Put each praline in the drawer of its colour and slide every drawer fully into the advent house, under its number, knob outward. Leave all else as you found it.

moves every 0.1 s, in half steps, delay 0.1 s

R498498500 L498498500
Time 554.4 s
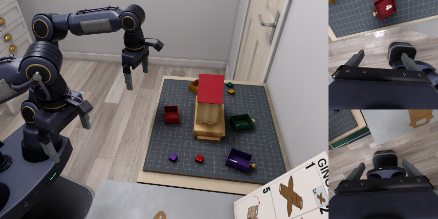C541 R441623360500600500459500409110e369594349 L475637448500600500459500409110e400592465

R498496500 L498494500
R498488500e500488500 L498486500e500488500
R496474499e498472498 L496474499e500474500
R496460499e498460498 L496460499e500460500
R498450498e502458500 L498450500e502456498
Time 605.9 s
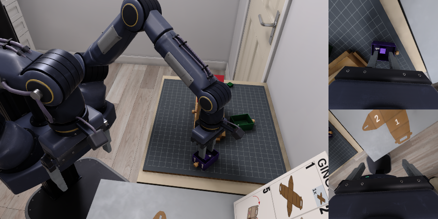C541 R458614334500600500439500421110e382548353 L532658383503600503433504425031e479565430

L474446486516424474500e436480449
L472466485512420467500e434486444
L472480483506418463500
L476498484501420460500
L480514485497420459500
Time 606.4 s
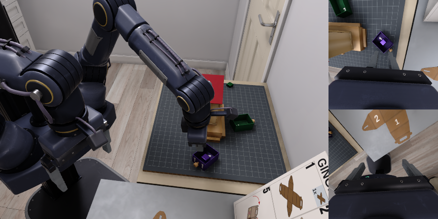C541 R458614334500600500439500421110e382548353 L526648379520596522500522402028e463561417

L485534483491420460500
L487550482487422459500
L490558486487438467500
L493552491490460478500
L498534498494478489500
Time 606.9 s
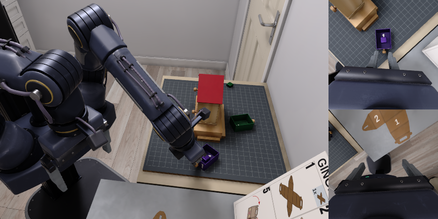C541 R458614334500600500439500421110e382548353 L523657374533589531559506420028e454567404

L498510500497492495500
hold
L498498502
hold
hold
L500500502
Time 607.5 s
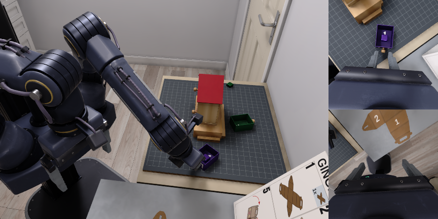C541 R458614334500600500439500421110e382548353 L523662374535588532567500426028e452569400

hold
hold
L500498502
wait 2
L505518507
L510538512500502500500
L510542512
L505530507498500500495
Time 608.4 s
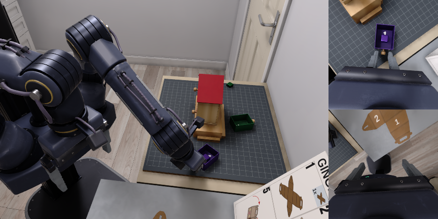C541 R458614334500600500439500421110e382548353 L525668376535588532567501425028e454572399

L500516502498500500500
L498506502500500500495
hold
hold
L500498502500500500495
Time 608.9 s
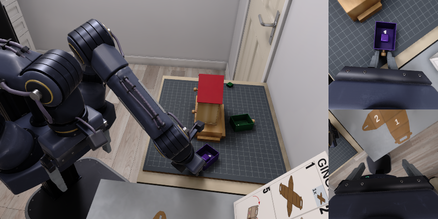C541 R458614334500600500439500421110e382548353 L525670376535588532567500426023e455573398

hold
L500498502500500500495
hold
L498498500500500500496
hold
